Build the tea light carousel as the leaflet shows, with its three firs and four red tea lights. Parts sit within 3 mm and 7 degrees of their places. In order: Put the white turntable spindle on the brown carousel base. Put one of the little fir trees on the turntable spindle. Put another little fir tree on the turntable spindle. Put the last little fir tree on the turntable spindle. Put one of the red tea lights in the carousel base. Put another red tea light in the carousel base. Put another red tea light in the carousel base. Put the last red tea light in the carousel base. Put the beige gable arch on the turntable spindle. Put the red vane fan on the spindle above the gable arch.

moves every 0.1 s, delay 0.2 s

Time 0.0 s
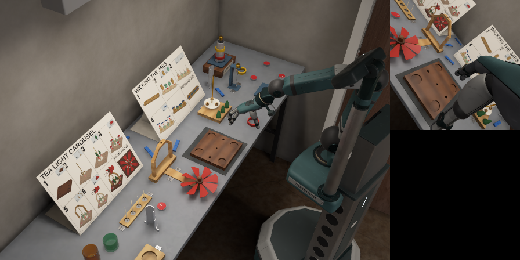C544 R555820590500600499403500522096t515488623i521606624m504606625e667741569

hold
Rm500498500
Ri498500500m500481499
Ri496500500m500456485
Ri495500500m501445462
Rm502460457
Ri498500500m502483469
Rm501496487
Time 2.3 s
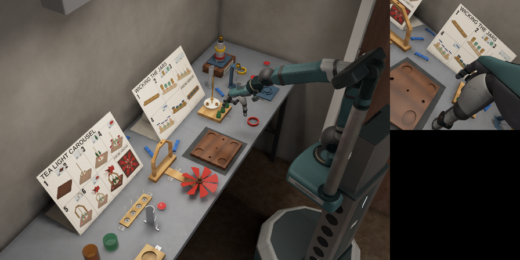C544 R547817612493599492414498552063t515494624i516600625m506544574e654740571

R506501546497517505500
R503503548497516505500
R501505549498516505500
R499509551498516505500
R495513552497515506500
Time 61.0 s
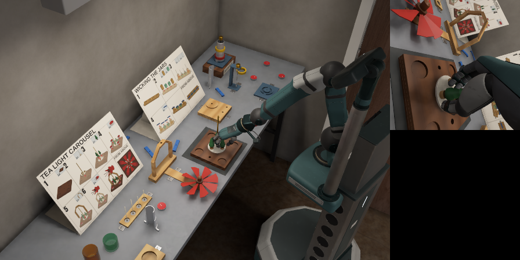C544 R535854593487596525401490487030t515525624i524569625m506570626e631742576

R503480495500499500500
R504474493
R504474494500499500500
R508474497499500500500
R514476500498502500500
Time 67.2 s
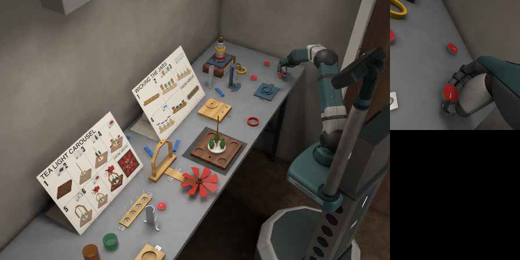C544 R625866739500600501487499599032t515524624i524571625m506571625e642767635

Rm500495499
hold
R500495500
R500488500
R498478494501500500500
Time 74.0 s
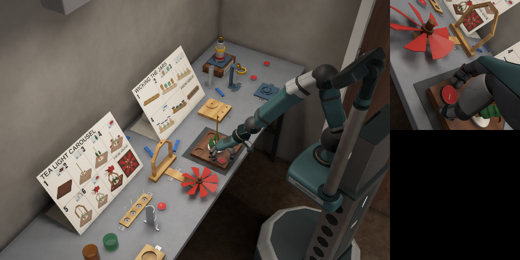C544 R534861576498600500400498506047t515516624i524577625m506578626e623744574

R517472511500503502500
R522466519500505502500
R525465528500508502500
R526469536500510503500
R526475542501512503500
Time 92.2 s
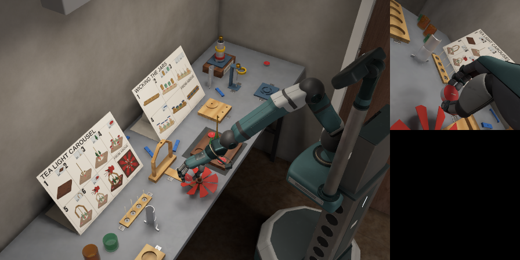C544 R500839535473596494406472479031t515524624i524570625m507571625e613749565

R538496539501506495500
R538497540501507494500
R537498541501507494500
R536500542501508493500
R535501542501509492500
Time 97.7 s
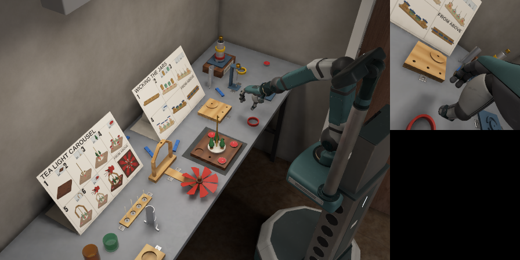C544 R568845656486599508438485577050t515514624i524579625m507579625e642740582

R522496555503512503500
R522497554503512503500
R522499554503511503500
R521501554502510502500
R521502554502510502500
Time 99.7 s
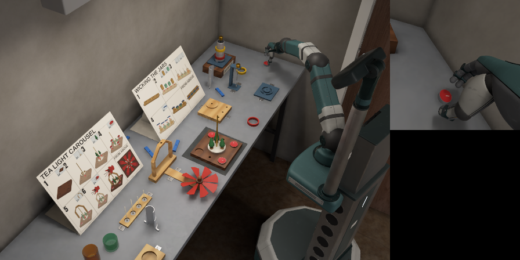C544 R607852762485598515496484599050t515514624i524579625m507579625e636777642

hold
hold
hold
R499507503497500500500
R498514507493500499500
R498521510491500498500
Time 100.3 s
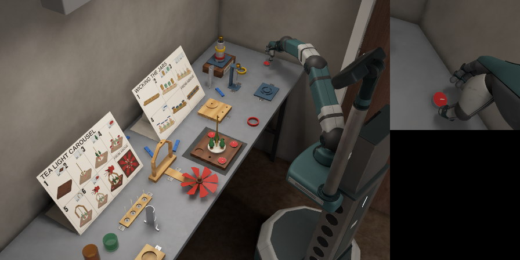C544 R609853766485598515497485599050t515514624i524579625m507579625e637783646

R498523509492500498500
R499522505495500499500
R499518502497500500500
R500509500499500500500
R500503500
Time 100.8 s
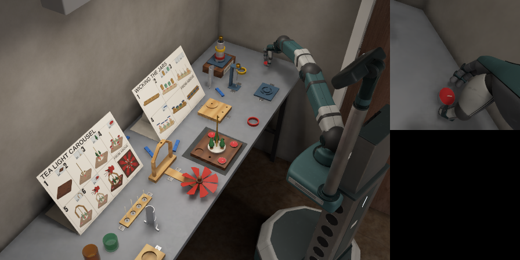C544 R608863769488599502497497600050t515514624i524579625m507579625e635799653

hold
hold
Rt500506500i500494500m500494500
Rt500512500i500488500m500488500
Rm500489500
Rt500504500i499499500m500499500
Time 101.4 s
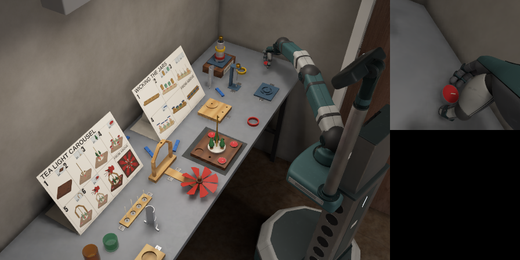C544 R608866769488599501497498600048t515515624i524578625m507578625e635802654

Rt501506498i499499499m500499499
Rt501510498i499497499m500498499
Rt501508498m500496499
Rt500508498i499494499m500495498
hold
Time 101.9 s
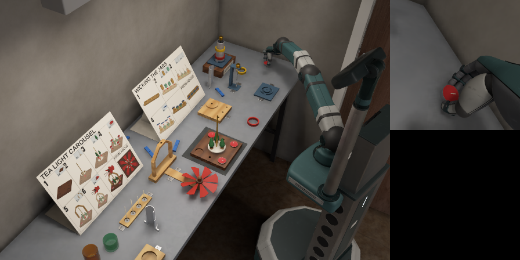C544 R608866769488599501497498600032t515524624i524571625m507571625e635801654

hold
R500492500t501509498i500495499m499496499
R501483499
R507474493502501500500
R514470485503502501500
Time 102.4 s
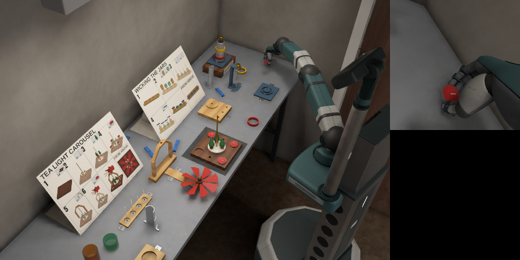C544 R608865769488599501497498600031t515524624i524570625m506570624e635801654

R522468475506503501500
R529471467507503501500
R533476461508504501500
R535481460507504501500
R535485460506505501500
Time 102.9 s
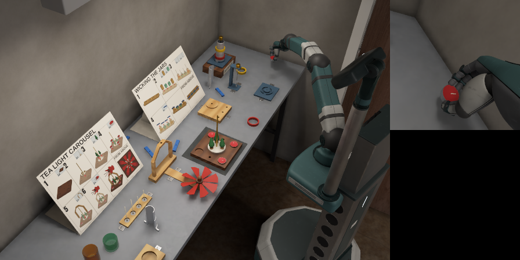C544 R616850760486599510501490599031t515524624i524570625m506570624e640776642

R537488460504505500500
R537490459503505500500
R538492460502506500500
R538494460501506500500
R538496460500507500500
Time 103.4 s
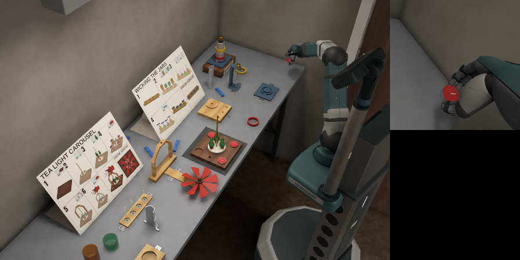C544 R635842739487596523510478597031t515524624i524570625m506570624e647755622

R538497460499507500500t500509498
R538498460499507500500
R538498460499508500500
R539499460498508500500
R539500460497509500500
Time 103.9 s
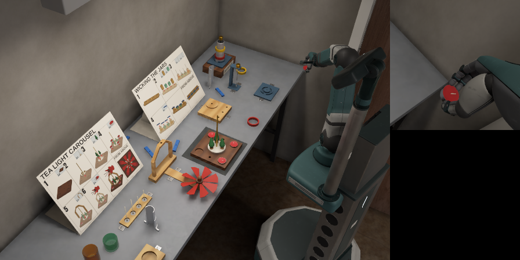C544 R654839718489596527522476595031t515524624i524570625m506570624e652745604

R539501460497509500500
R540502460497510500500
R540503460497510500500
R540504460496511501500
R540505460495512501500
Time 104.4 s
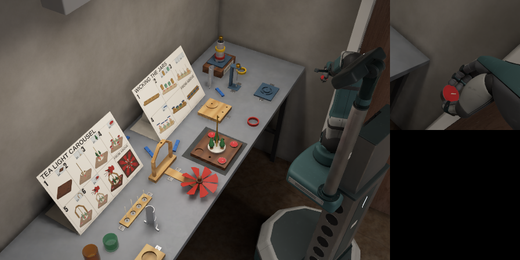C544 R673839697493596526537478590031t514524624i524570625m506570624e654741588

R540506459495512501500
R540506459495513501500
R541507459495514502500
R541508460495514502500
R539509462495513502500
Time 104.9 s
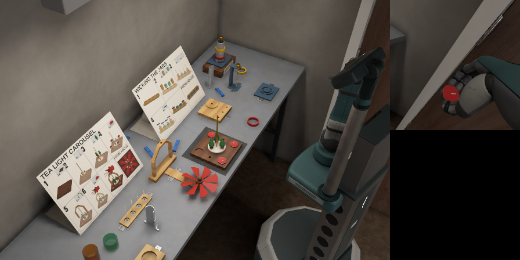C544 R693841674496598520557486581031t514524624i524570625m506570624e652740575

R535508466495512502500
R528506473496510502500
R520504482497507501500
R512502490
hold
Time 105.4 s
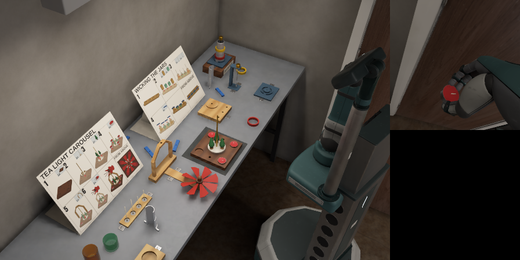C544 R709845657496599515573493568031t514524624i524570625m506570624e651740573

hold
hold
hold
hold
B500500501
B500500505
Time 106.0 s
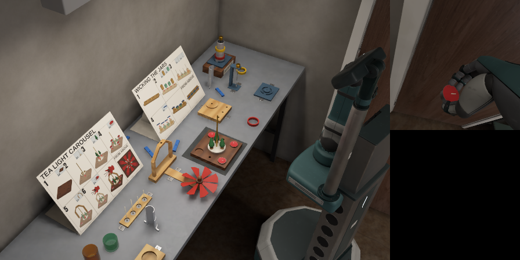C544 R711846655496599514574494567031t514524624i524570625m506570624e651740574

B500500511
B500500518
B500500524
B500500529
B500500535
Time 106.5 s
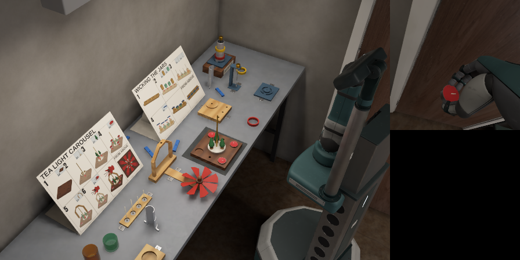C544 R706846658495599514571494570031t514524624i524570625m506570624e651740573

B500500540
B500500546
R499500500 B500500551
B500500556
B500500560
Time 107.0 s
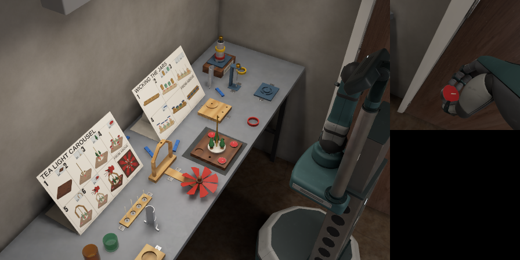C544 R691846663493599513560494580031t514524624i524570625m506570624e649740571

B500500564
B500500569
B500500572
B500500575
R499500501 B500500578
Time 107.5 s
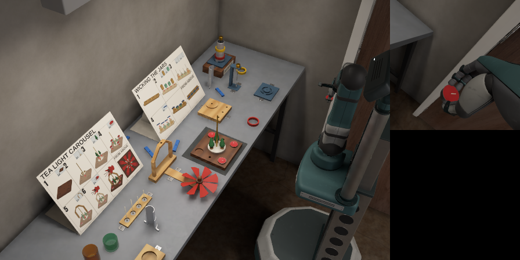C544 R669846668491599511541494591031t514524624i524570625m506570624e647740569

B500500581
B500500584
B500500586
B500500587
B500500588
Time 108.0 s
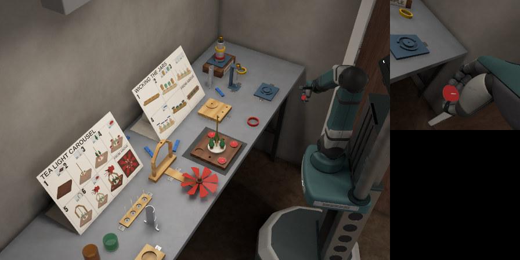C544 R638846666488599508513494599031t514524624i524570625m506570624e646740565

B500500589
B500500590
B500500589
B500500589
Rt501508499i499494499m501496500 B500500588
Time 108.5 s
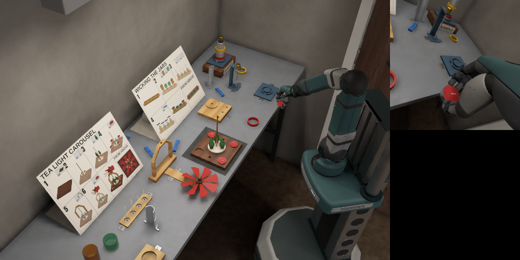C544 R603846651486599503478494597031t514524624i524570625m506570624e646740559

B500500587
B500500585
B500500582
B500500580
B500500577
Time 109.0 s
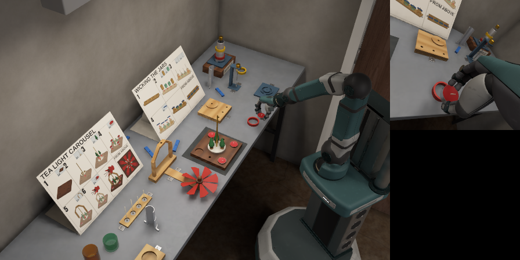C544 R580846631486599499451494587031t514523624i524570625m507570625e647740556

B500500574
R500500500 B500500570
B500500566
B500500562
B500500557
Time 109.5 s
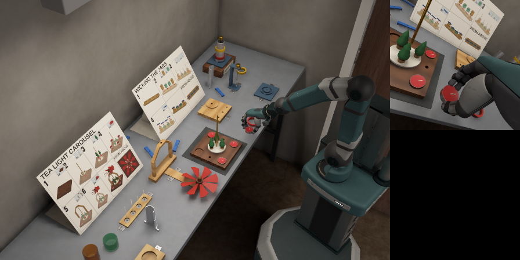C544 R565846607486599495430494571031t514523624i524570625m507570625e649740552

R500500500 B500500553
B500500547
B500500542
B500500537
R500500500 B500500531
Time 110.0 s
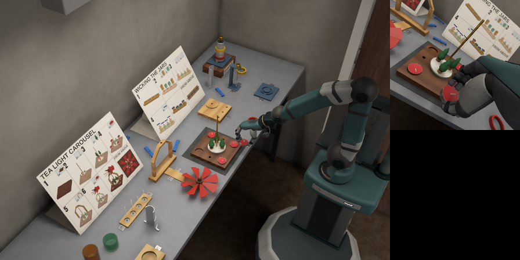C544 R558846588488599493417494556031t514523624i524569625m507570625e651740550

Rt502510499i499495499 B500500525
B500500519
R500500500 B500500514
B500500508
B502500503
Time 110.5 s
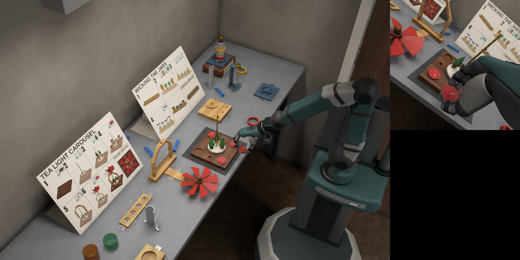C544 R556846577488599492412494547031t515524625i524570625m507570625e653740549

B510500500
B522500499
R499500499 B535500500
B545500500
B554500500
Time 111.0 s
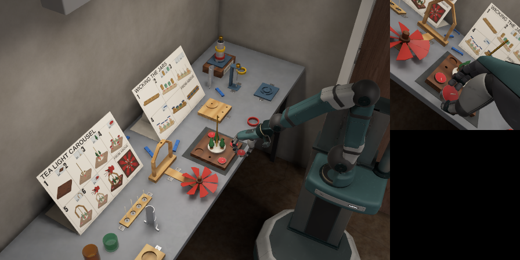C544 R552846570488599491412494547031t515524625i524570625m507570625e649740542

B560500500
B566500501
B567500501
B567500501
B564500501
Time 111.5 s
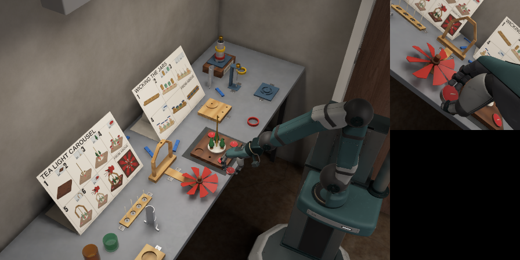C544 R537846541489599492412494547031t515524625i524570625m507570625e634740513

B559500501
B550500501
B540500501
B529500500
B517500500
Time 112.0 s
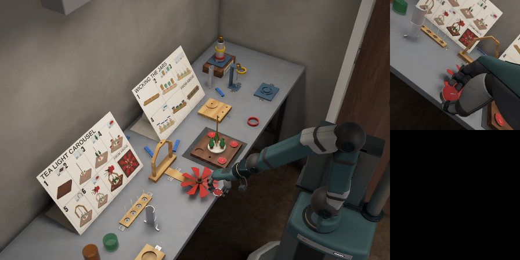C544 R525846517489599492412494546031t515524625i524570625m507570625e623740492

hold
hold
hold
hold
R498497508500502501500
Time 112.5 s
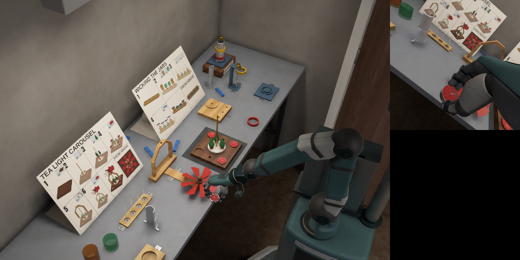C544 R522846512489599492412494546031t515524625i524570625m507570625e619740484

R497494519501505502500
R495492532501508503500
R494491541502509504500
R492491549502510504500
R492493553502511504500
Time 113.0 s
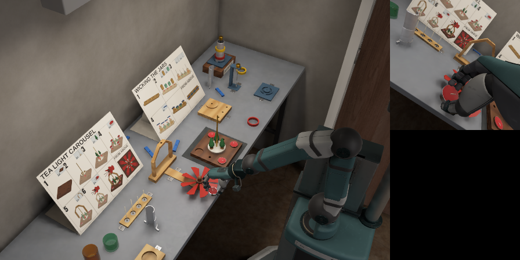C544 R520843523484599494417489555031t515524625i524570625m507570625e617740485

R492495555502511504500
R492497556503510503500t500509497i499496499m500496498
R492500556502509502500
R492504555501509501500
R492510555500508500500
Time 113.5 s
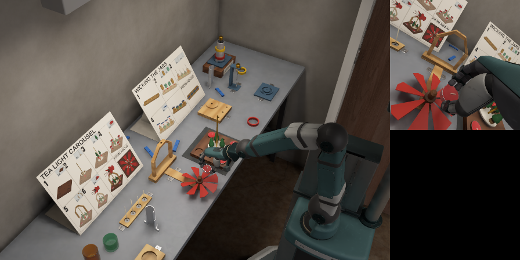C544 R515840551478598501429484568031t515524624i524570625m507570625e607741493

R492515554499508499500
R492520553498507497500
R492523551497506495500
R493526546496505494500
R494526539495504495500
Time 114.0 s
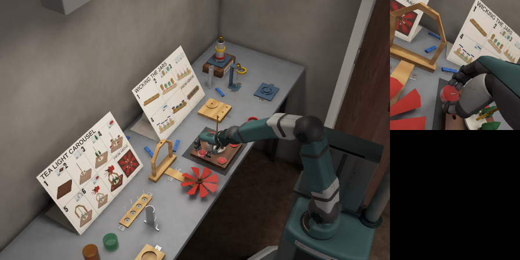C544 R510847575481598500437488577031t515524624i524570625m507570625e595746506

R496521529496503496500
R498514520497502497500
R500507510
hold
hold
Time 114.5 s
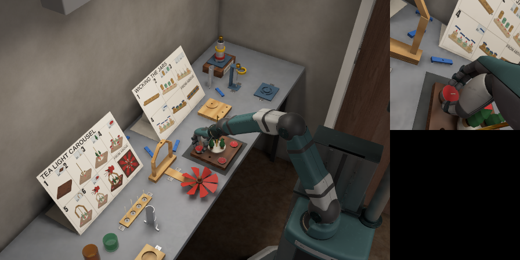C544 R508858590489599494442499581031t515524624i524570625m507570625e585756520

hold
R500503501
R500507502
R500508501
R500506500
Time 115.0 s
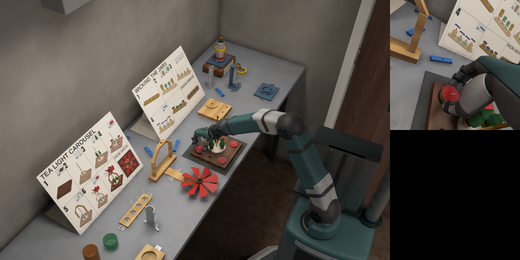C544 R508859591489599494442498581031t515524624i524570625m507570625e584757521

R500503500
hold
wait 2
R500500500t500505500i500498500m500498500
Rt501500500i500499500m500499500
Rt500498500i500502500m500502500
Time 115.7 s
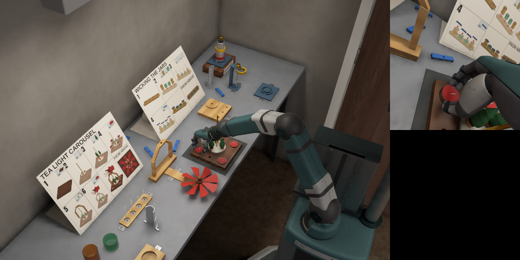C544 R508861591489599494442498581031t515524624i524570625m507570625e583758522

Rt500496500i500504500m500504500
Rt500495500i500506500m500507500
Rt500495500i500505500m500507500
Rm500506500
Rm499504501
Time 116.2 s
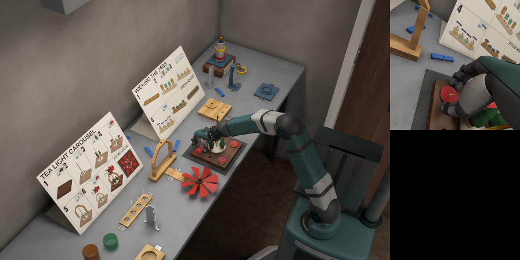C544 R508861591489599494442498581041t515519624i524575625m507575625e583758522

hold
hold
R500493500t501505500i500495500m500496500
R500484500500500500500m500495500
R499473499501500501500t500505500i500495500
R497466497501499501500i500498500m500495500
